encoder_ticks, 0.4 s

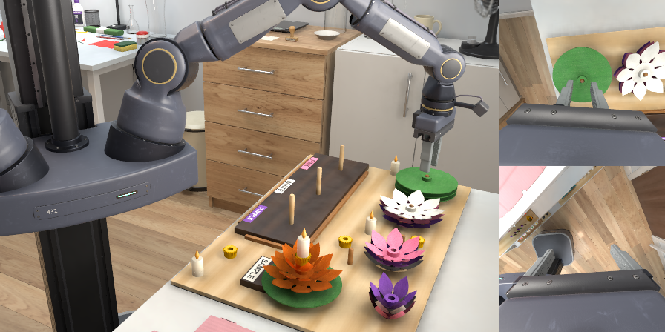R joints 9 8 -10 96 -19 70 -14, 395 -392 283, 0 0 -100, 0 -100 0, 110. L joints 51 45 -18 60 4 59 -41, 329 700 79, 0 0 -100, 38 -92 0, 33. Torso joints 511. Base. Camera 1106 -193 585, -79 44 -42, 49 87 0
2151,2143,1931,3140,1837,2846,1893,110,2632,2557,1844,2725,2092,2719,1578,33,511,0,0,2048

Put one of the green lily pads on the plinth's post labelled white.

2151,2143,1931,3140,1837,2846,1893,110,2638,2581,1848,2725,2096,2696,1577,33,511,0,0,2048
